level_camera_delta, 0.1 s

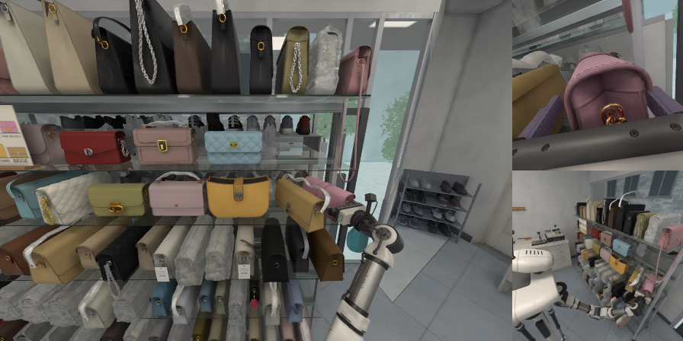R 308 317 623, -31 -7 95, 95 0 31, 110. Base. Head 0 17. Camera 1498, 0 29 96, 100 0 0

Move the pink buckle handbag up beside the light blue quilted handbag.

R500500500500500500460
